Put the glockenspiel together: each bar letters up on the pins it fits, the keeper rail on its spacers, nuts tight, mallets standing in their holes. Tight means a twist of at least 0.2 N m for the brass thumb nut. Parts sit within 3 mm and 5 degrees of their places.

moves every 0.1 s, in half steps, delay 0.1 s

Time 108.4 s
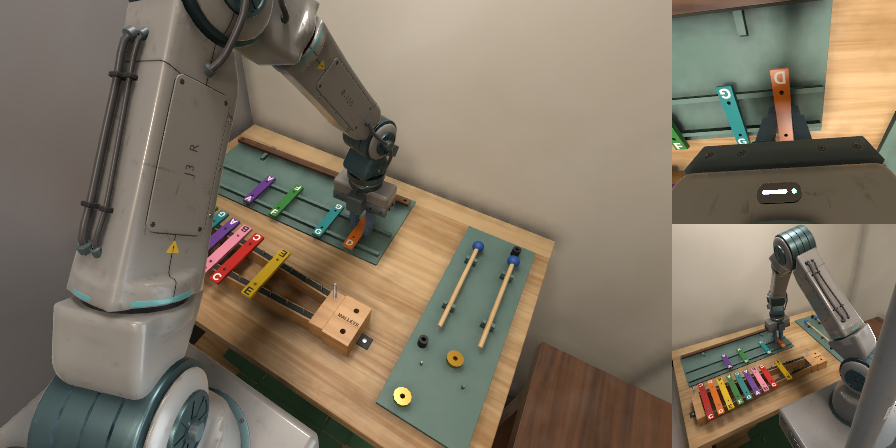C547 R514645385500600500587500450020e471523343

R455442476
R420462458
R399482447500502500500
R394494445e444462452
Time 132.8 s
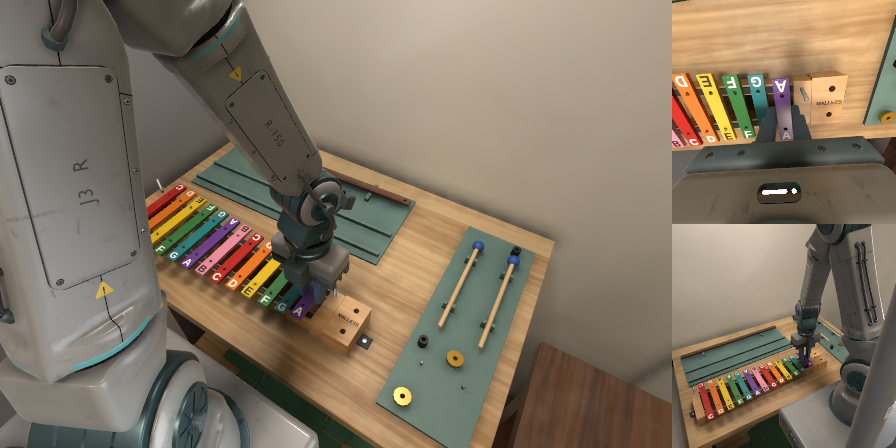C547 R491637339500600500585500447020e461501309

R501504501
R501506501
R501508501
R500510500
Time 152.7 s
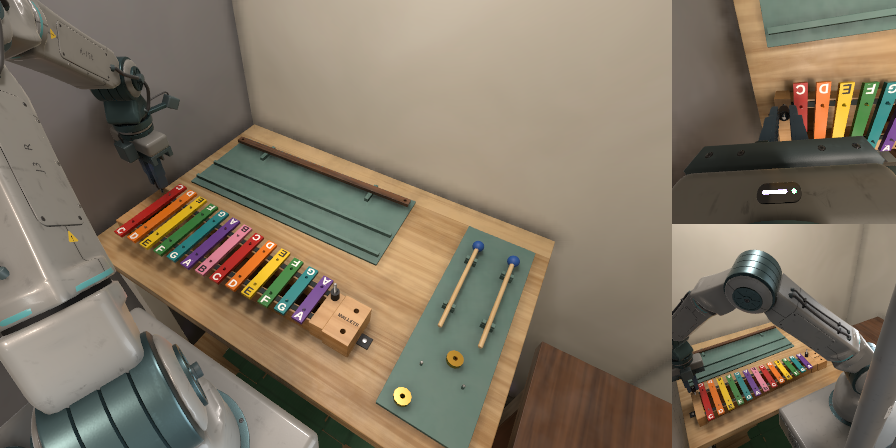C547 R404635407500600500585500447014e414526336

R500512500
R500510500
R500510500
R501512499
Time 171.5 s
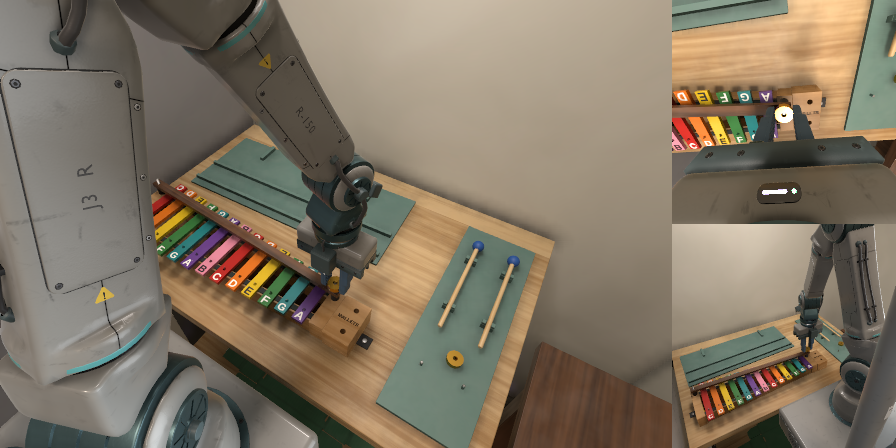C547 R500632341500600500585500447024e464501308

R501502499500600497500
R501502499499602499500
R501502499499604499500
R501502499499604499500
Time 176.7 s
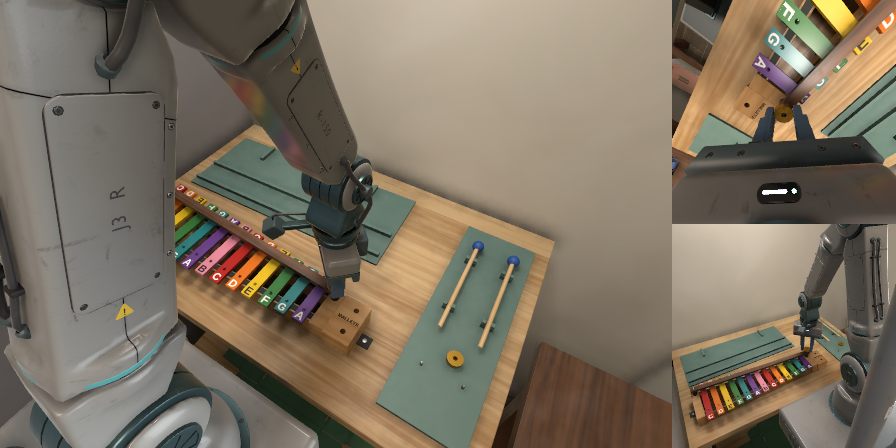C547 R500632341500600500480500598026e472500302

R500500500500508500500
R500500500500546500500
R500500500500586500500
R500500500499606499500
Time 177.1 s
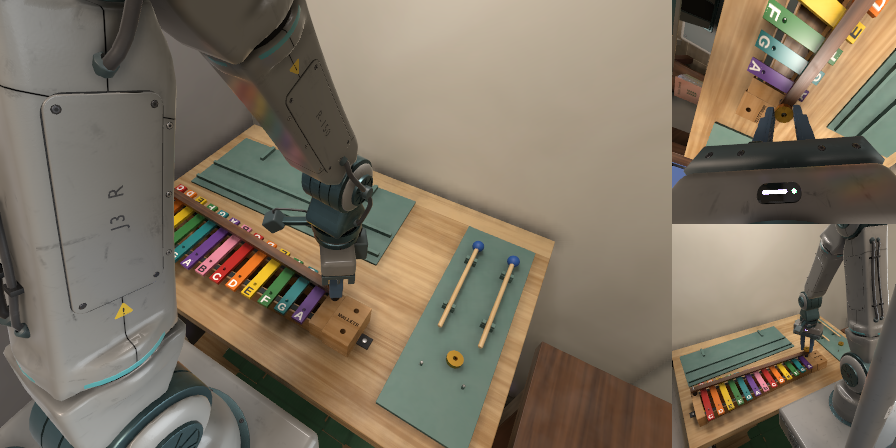C547 R500632341500600500502500600026e472500303

R500500500499610499500
R500500500499610499500
R500500500499612499500
R500500500499612499500
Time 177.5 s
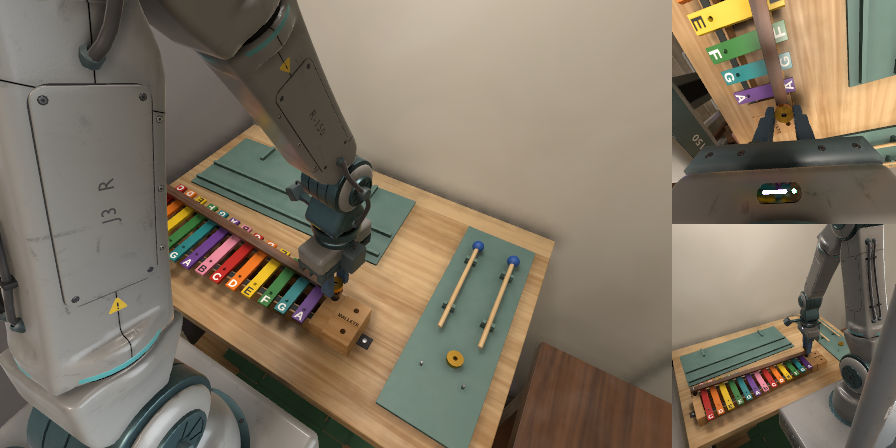C547 R500632341500600500574500567026e469500304

R500500500500610500500
R500500500500610500500e481502512
R500500500499610499500
R499500499499610499500
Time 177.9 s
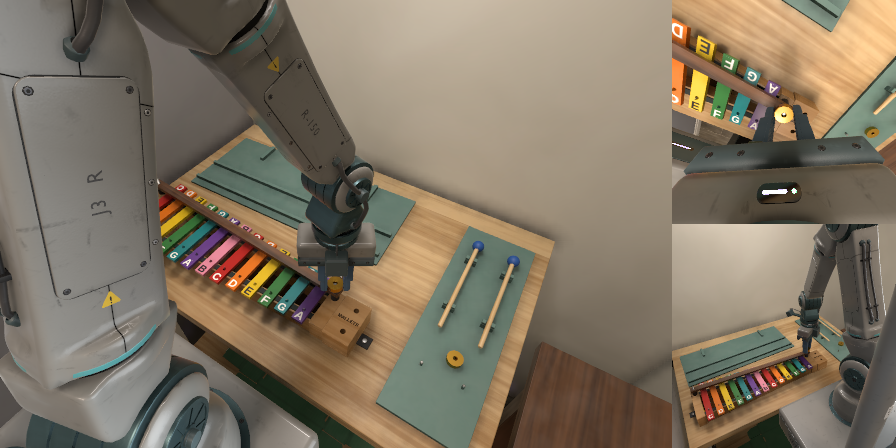C547 R500632341500600500600500491026e466500307

R499500499500612500500
R499500499499612499500
R499500499499610499500
R499500499499610499500
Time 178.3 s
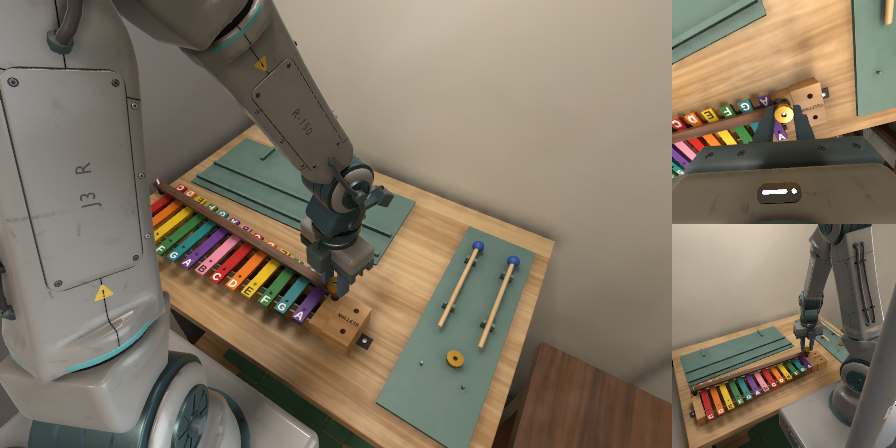C547 R500633341500600500561500421026e463501309

R499500499499610499500e476506521
R499500499499610499500
R499500499499610499500
R499500499499612499500
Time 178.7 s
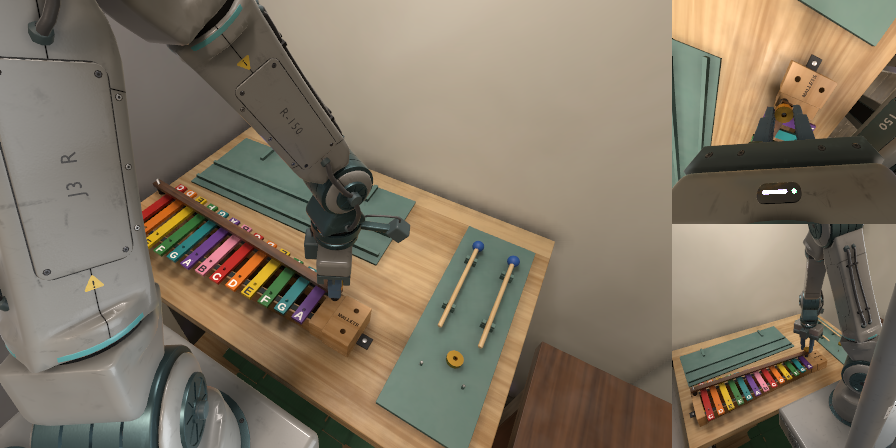C547 R500633341500600500484500401026e458502313

R499500499500612500500
R499500499500610500500e466514532
R499500499497610500500
R499500499497610500500
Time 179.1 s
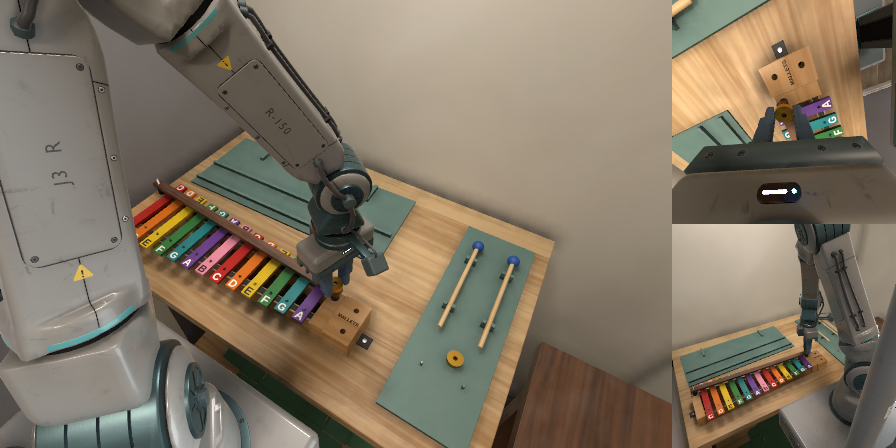C547 R500633341500600501417500445026e452504318

R500500497499610499500
R500500497499612499500
R500500497499604499510
R500500500499564499507
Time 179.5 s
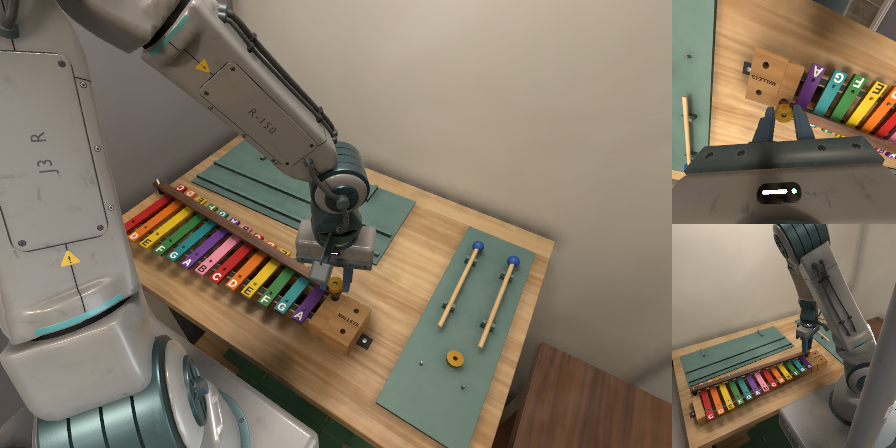C547 R500633341500600500403500523026e444508326

R501500499500524500500
hold
R501500499500492500500
R499500499500454500500
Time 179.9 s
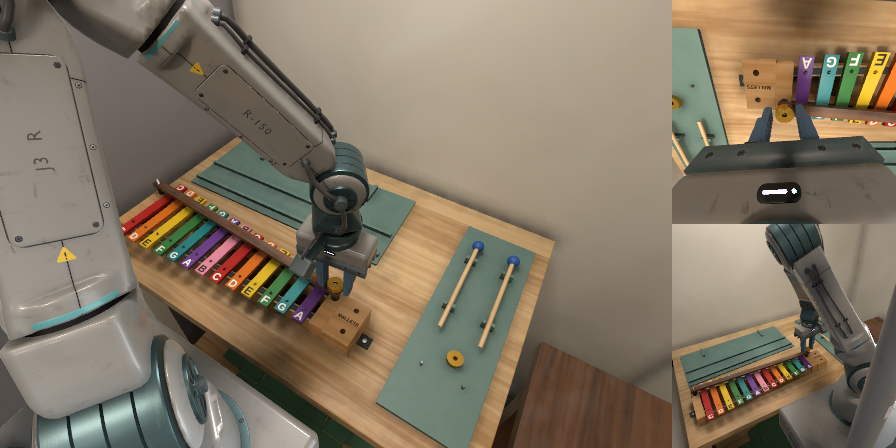C547 R500633341500600501409500541033e441511329

R500500500500412500500
R501500499500392500500
R500500500500388500500
R499500501500390500500
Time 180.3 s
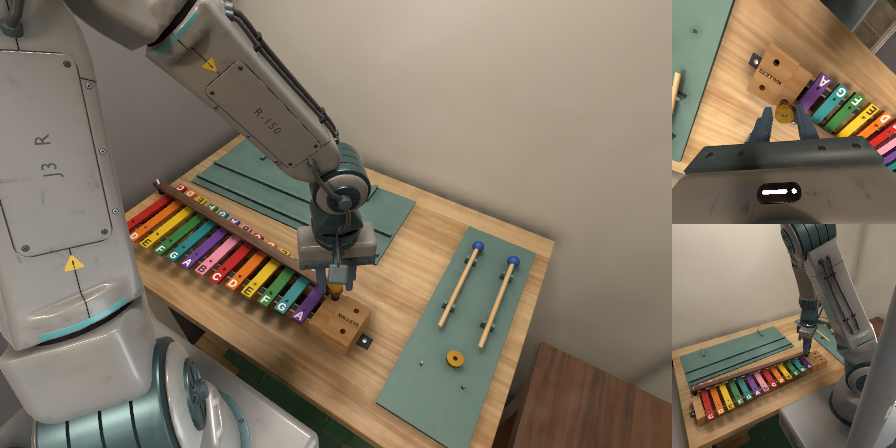C547 R500633341500600500402500479033e447507323

R500500500501390501500
R500498500500390503500
R500498500499390501500
R500500500500390500500
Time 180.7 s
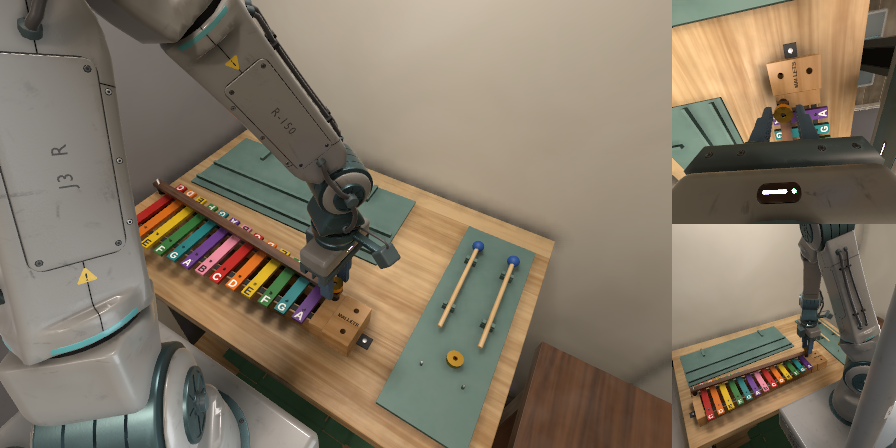C547 R500633341500600500449500414033e455503316

R500500500501390501500
R500500500501390501500e520496483
R500500500501390501500
R500500500500390500500
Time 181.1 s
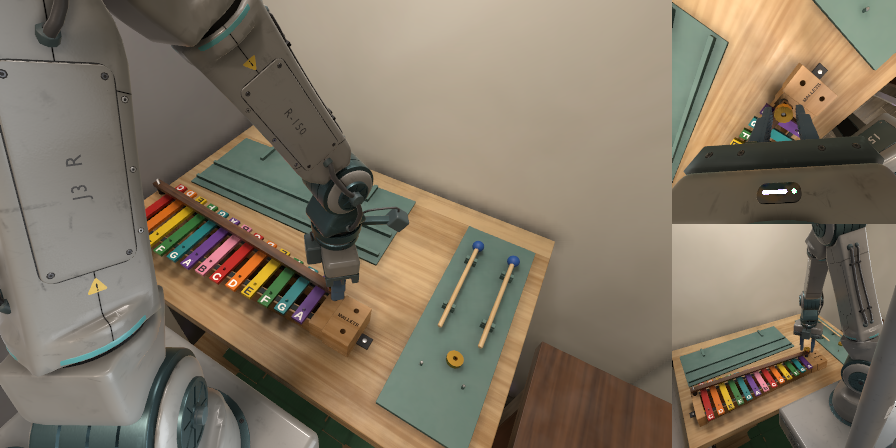C547 R500633341500600500528500404033e460501312

R501500499500390500500
R500500500500388500500
R500500500500388503500
R500500500500390503500
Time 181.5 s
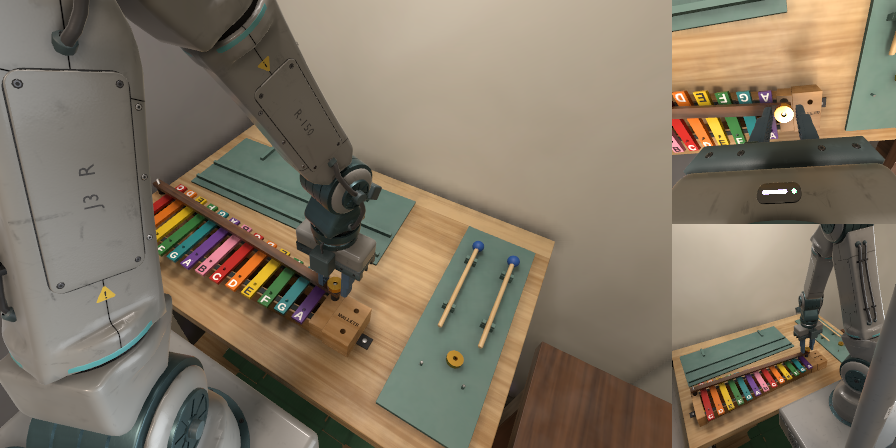C547 R500633341500600500590500456033e464501309

R500500500500390500500
R500498500501390499500
R500498500501390501500
R500500500500390503500
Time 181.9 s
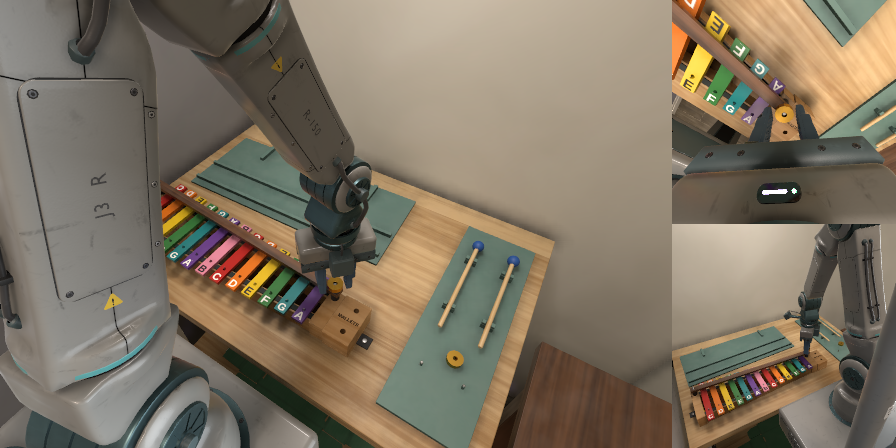C547 R500632341500600500594500535033e467500306

R500500500500390500500e507500495
R500500500500390500500
R500500500501390501500
R501500499501390501500
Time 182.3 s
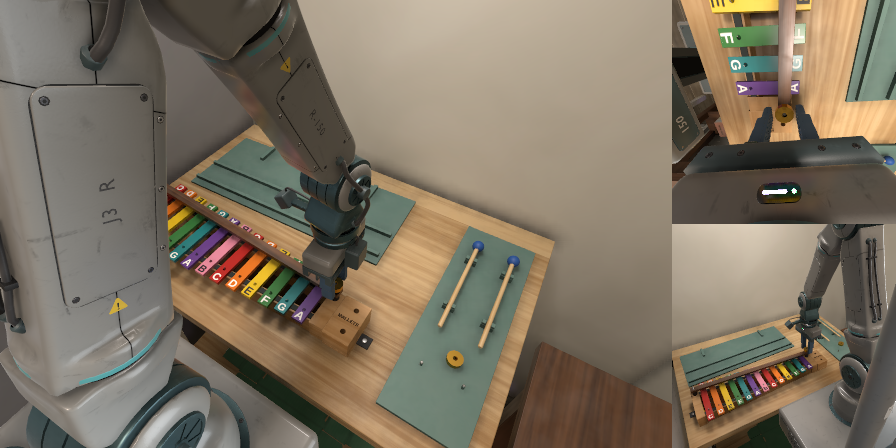C547 R500633341500600500538500592033e470500304

R500500500500396500500
R499500501500434500500
hold
hold
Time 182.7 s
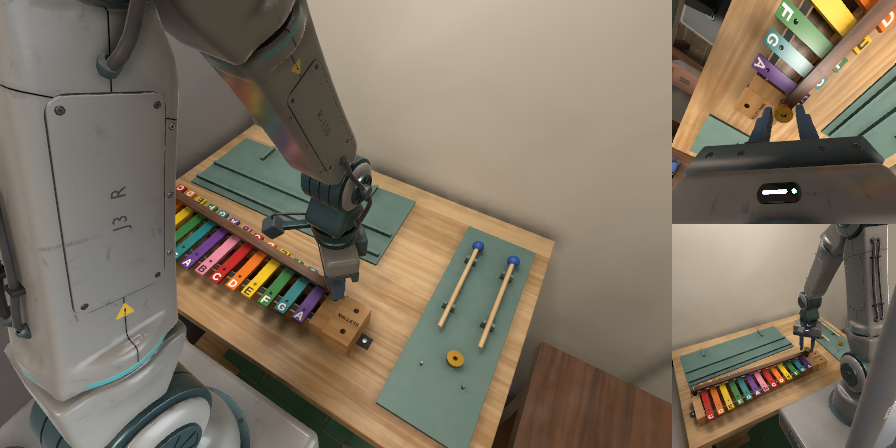C547 R500633341500600500480500598033e472500302

R500500500500500500500
hold
R500500500500500500485
hold
hold
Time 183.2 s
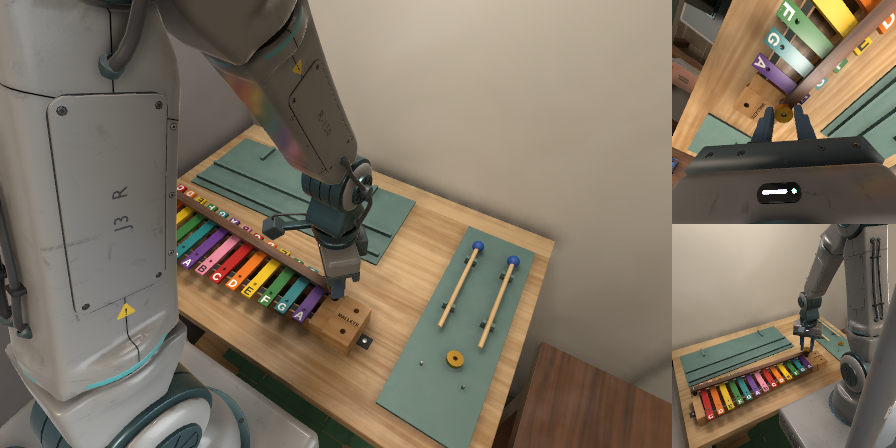C547 R500633341500600500479500598026e473500302

hold
R500500500500508500500
R500500500500546500492
R500500500500586500500
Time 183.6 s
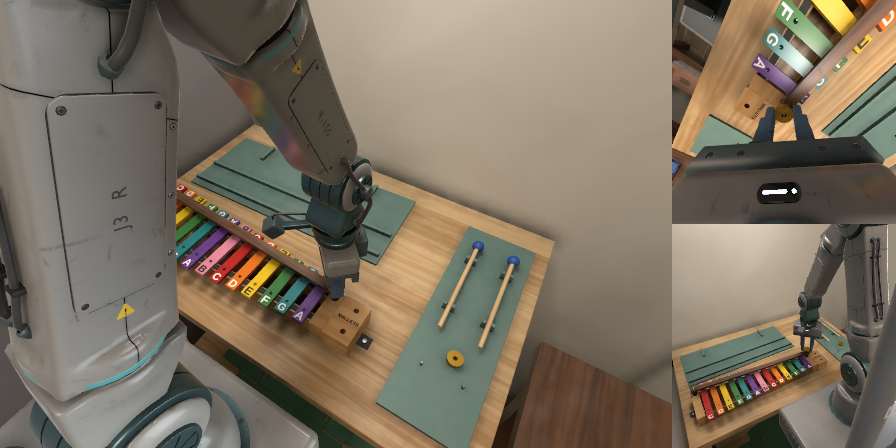C547 R500633341500600500485500599025e472500302

R500500500500608500500
R500500500499610499500
R500500500499610499500
R500500500499610499500
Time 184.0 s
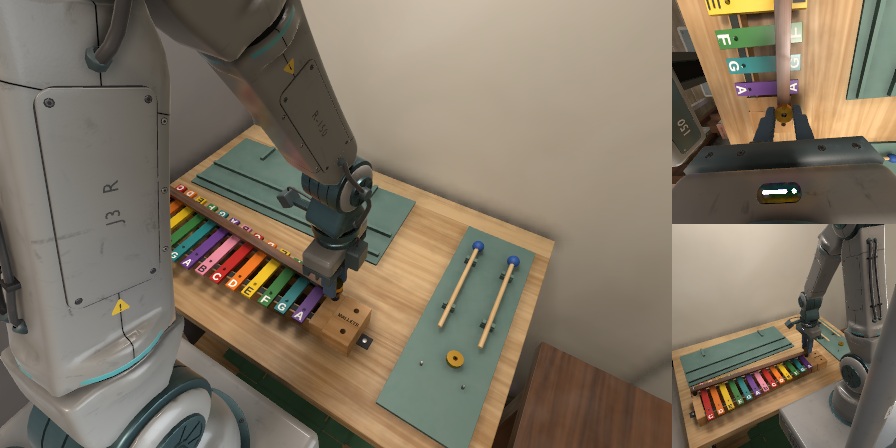C547 R500633341500600500559500581025e470500304

R500500500499612499504
R500500500499612499500e479502514
R500500500500610500500
R500500500499610499500
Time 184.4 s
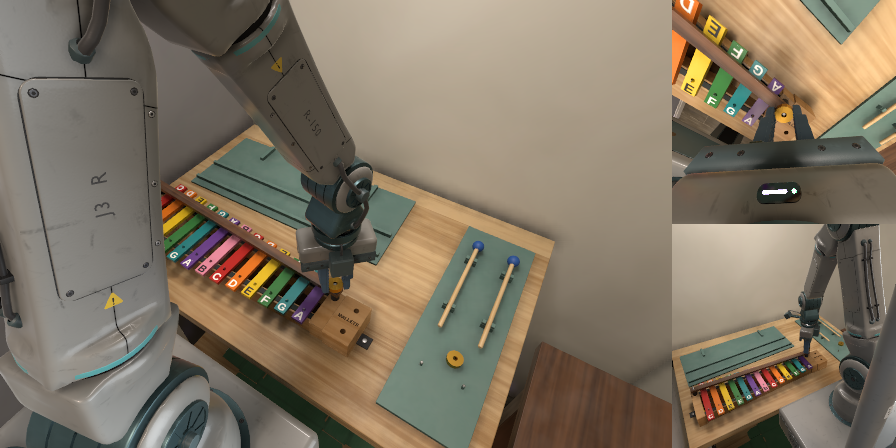C547 R500633341500600500599500511024e467500306

R500500500499610499500
R499500499500612500500
R500500500500612500500
R499500499499610499500
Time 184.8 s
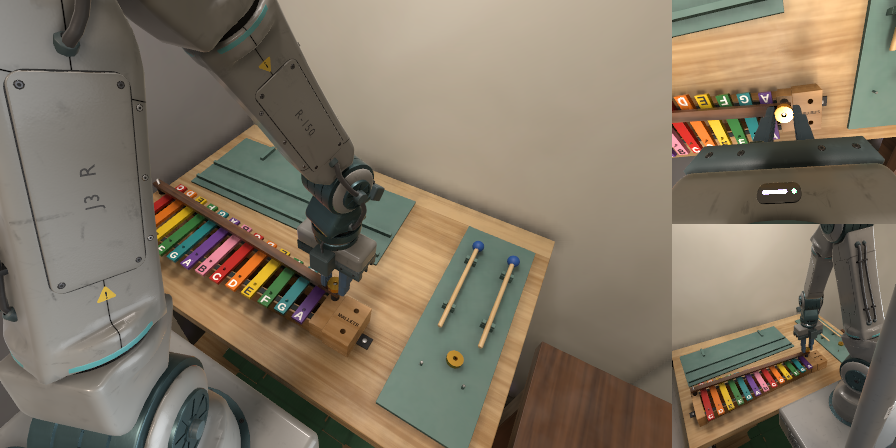C547 R500633341500600500576500435024e464501309

R499500499499610499500e476504521
R499500499499610499500
R499500499499610499500
R499500499499610499500
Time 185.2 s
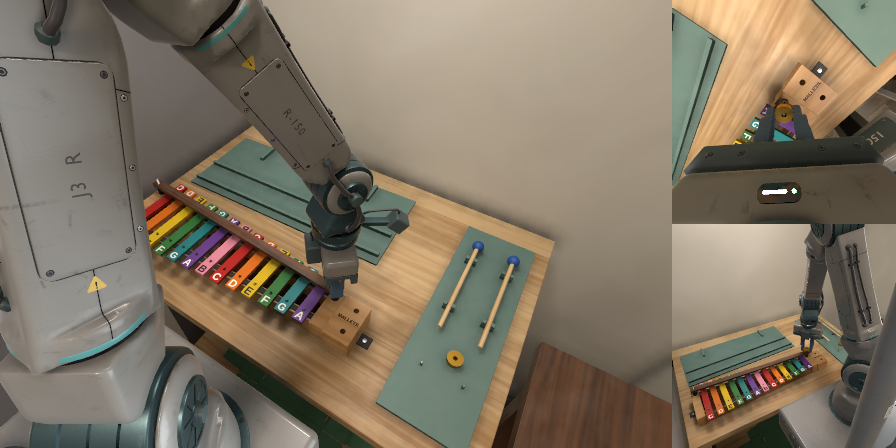C547 R500633341500600501504501400024e460502312

R499500499499610499500
R499500499497612500500
R499500499497612500500e466516532
R500500497499610499500
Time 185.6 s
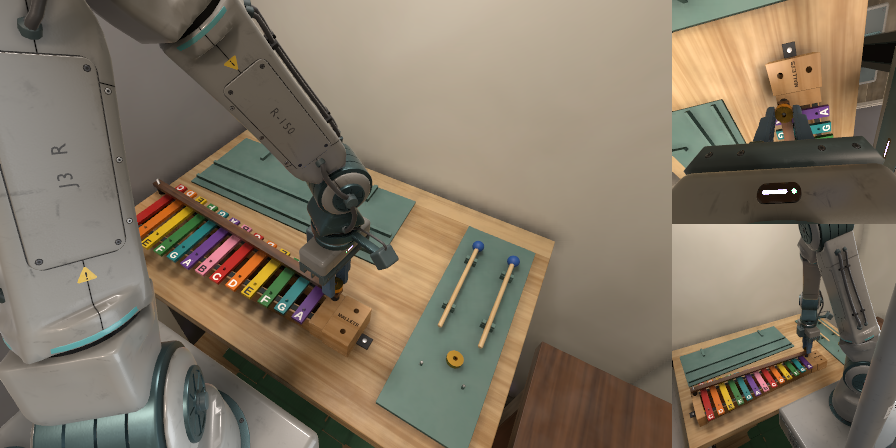C547 R500633341500600500429500429024e454503317

R500500497499610499500
R500500497499610499500
R500500497499610499500e456528543
R500500497499604499510
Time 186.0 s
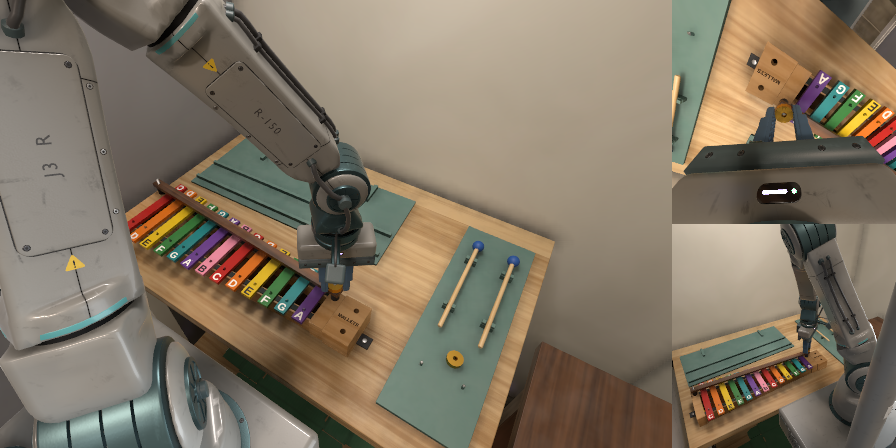C547 R500633341500600500400500503024e447507323

R501500499499566499509
R501500499
hold
R500500500500492500500
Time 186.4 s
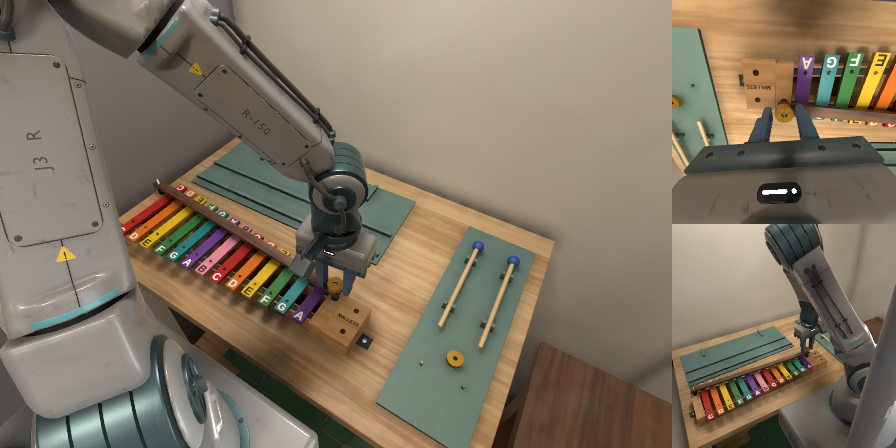C547 R500633341500600500409500541033e441511329

R500500500500454500500
R500500500499414501500
R501500499501394501500
R500500500501388501500
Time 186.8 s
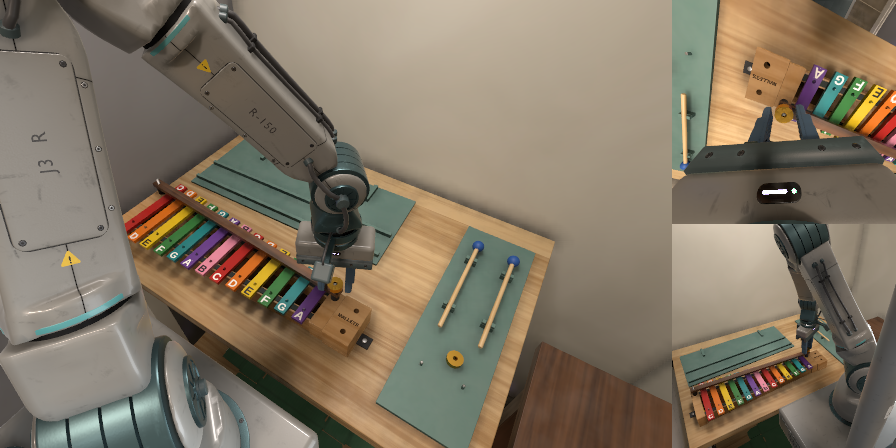C547 R500633341500600500400500500033e444508326

R500500500501388501500
R500500500500390500500
R500498500500390500500
R500498500501390501500
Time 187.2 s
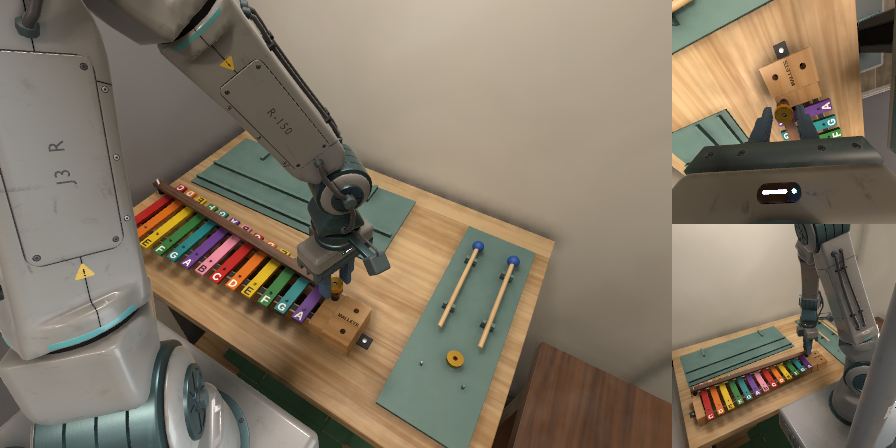C547 R500633341500600500432500426033e453504318

R500500500501390501500
R500500500500390500500
R500500500500390500500
R500500500499390501500e518498486
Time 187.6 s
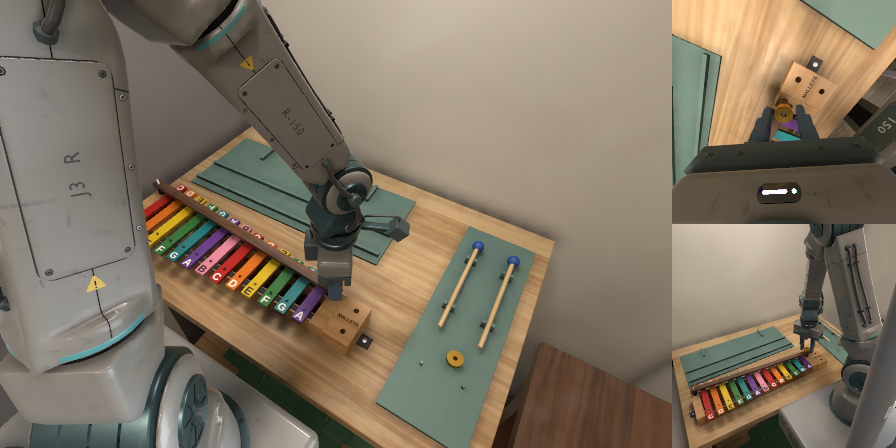C547 R500633341500600500508500400033e459502313

R500500500499390501500
R500500500501390501500
R500498500501390501500
R501500499501388501500
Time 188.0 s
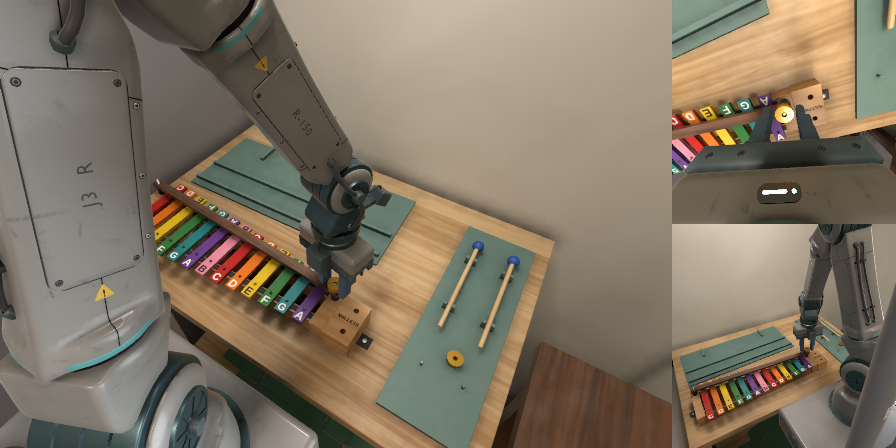C547 R500633341500600500578500438033e463501309

R500500500500388500500
R500500500500390500500
R500500500500390500500
R500500500501390501500
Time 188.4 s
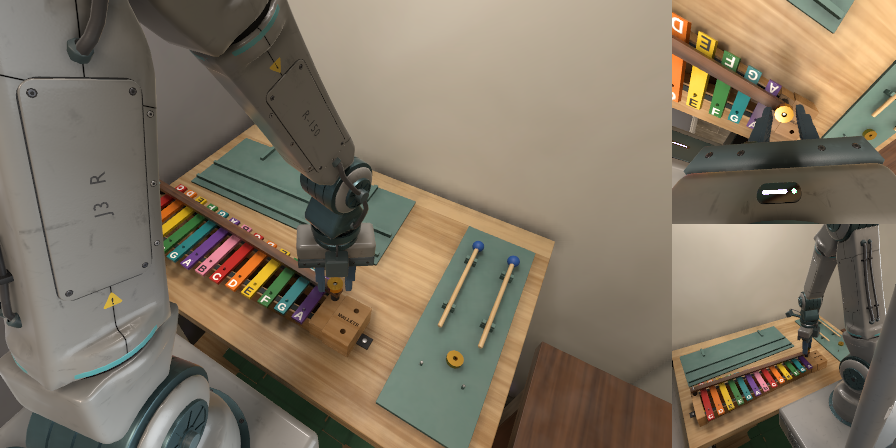C547 R500633341500600500599500515033e467500306

R500500500501390501500e508498494
R500500500500390500500
R500500500500390500500
R501500499500390500500
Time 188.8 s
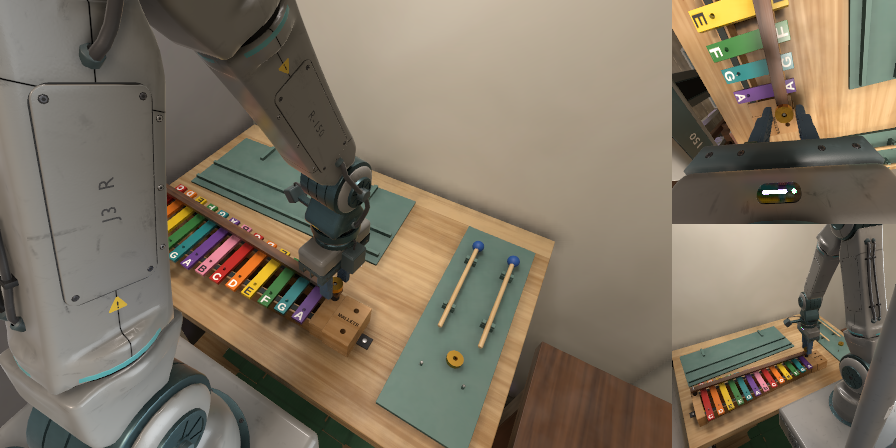C547 R500633341500600500556500583033e469500305

R500500500500388500500
R499500501500396500500
R500500500501436501500
R501500499501476501500
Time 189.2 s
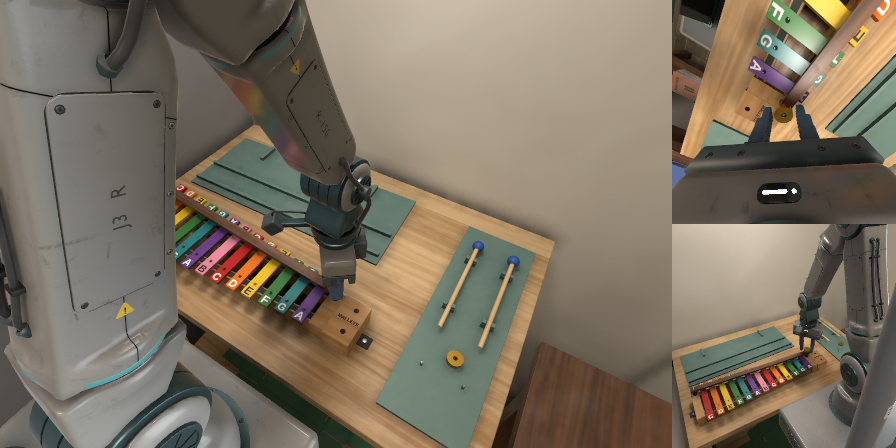C547 R500633341500600500484500599033e472500303

R500500500500496500500
hold
hold
R501500499500502500484
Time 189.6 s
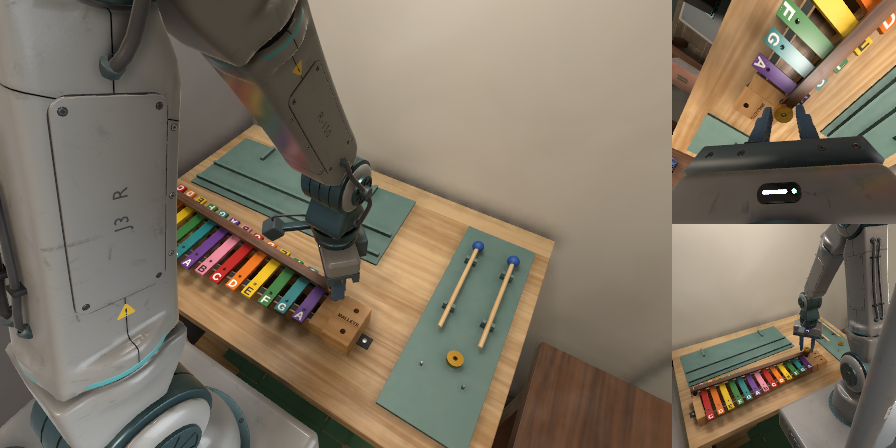C547 R500633341500600500479500598033e473500302

hold
R499500499500500500500
hold
R499500499500508500500
R499500499500546500500
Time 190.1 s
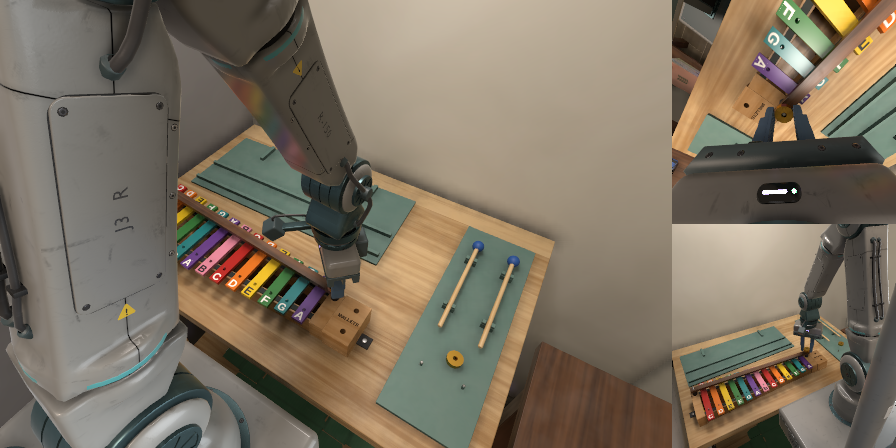C547 R500633341500600500480500598026e473500302

R500500500500586500500
R500500500500606500500
R500500500499610499500
R500500500499612499500
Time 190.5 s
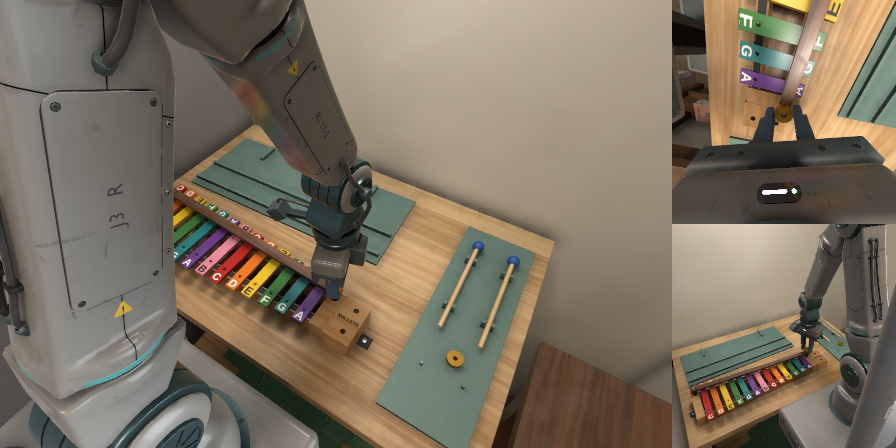C547 R500633341500600500532500595026e471500303

R500500500500612500500
R500500500500610500500
R500500500500610500500
R500500500500612500500e481502515
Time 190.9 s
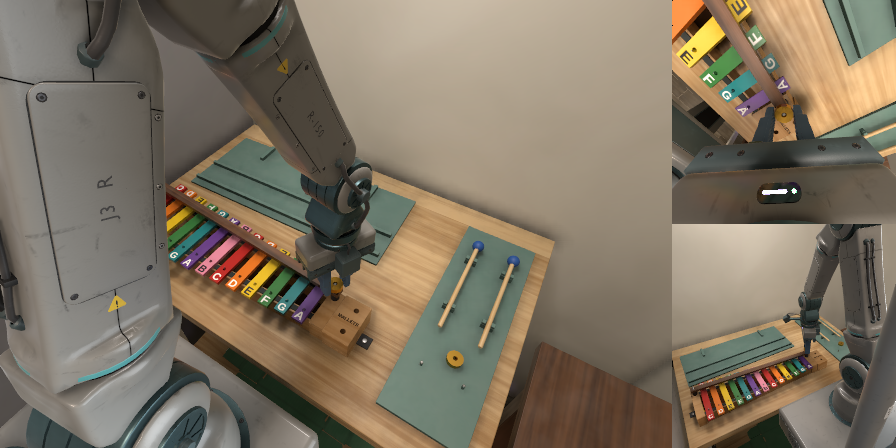C547 R500633341500600500591500541026e468500305

R500500500499612499500
R500500500499610499500
R500500500500610500500
R500500500500610500500
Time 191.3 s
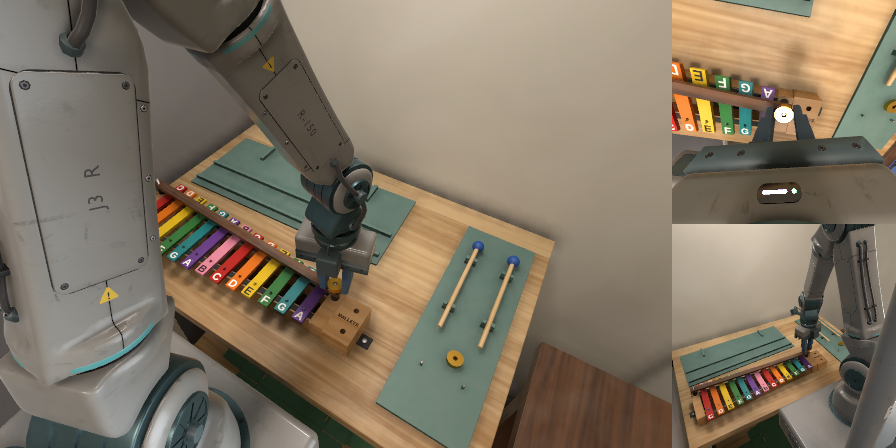C547 R500633341500600500592500461026e465501309

R500500500499610499500
R500500500499610499500
R500500500499612499500
R500500500499612499500e473508521
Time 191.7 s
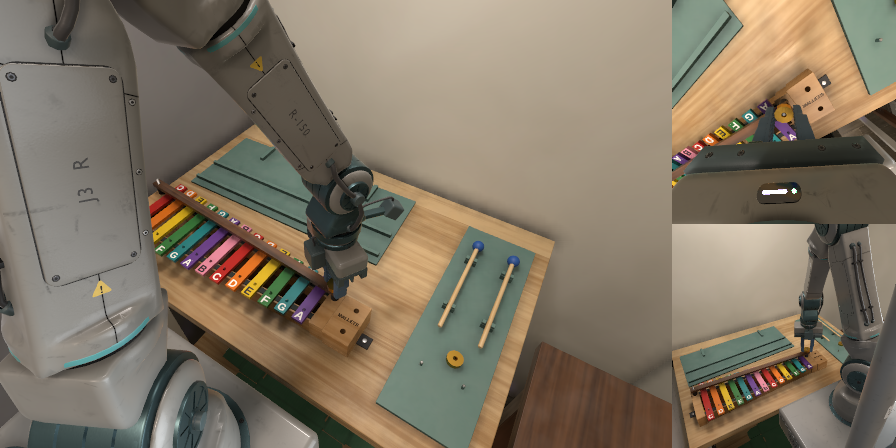C547 R500633341500600500535500406026e461501311

R500500500499610499500
R499500499499610499500
R500500497499610499500
R500500497499610499500e466514532
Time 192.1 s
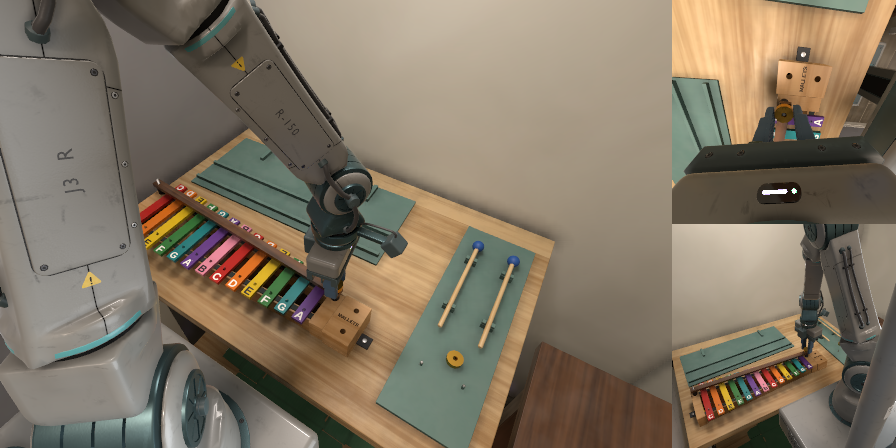C547 R500633341500600500454500411026e456503315

R500500497500610500500
R500500497499610499500
R500500497499612499500
R500500497499612499500
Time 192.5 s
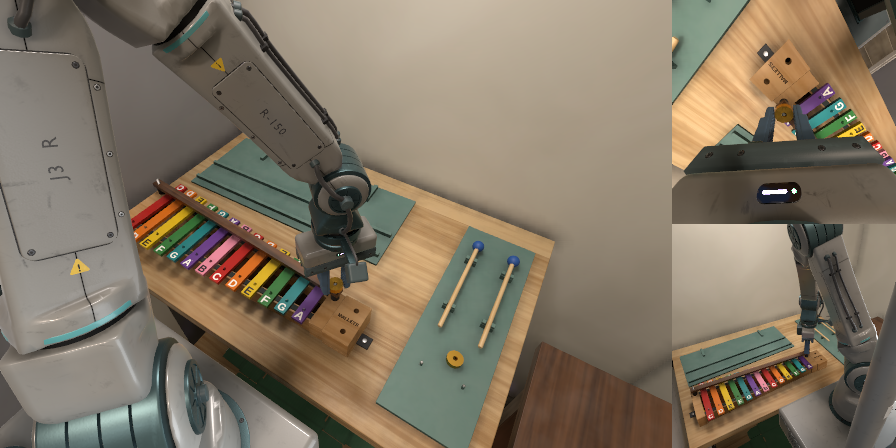C547 R500633341500600500404500472026e449506322

R500500497499602499510
R500500497499564499507
R500500500500524500500
hold
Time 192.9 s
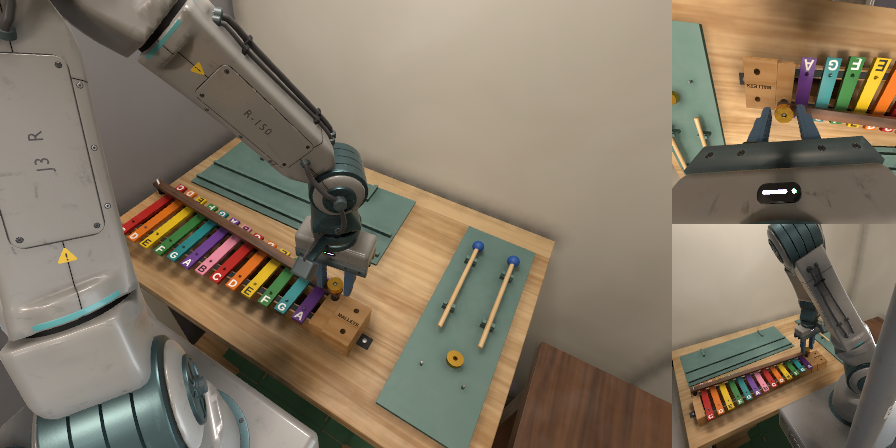C547 R500633341500600500408500540033e441510328

hold
hold
R500500500499492499500
R501500499500454500500
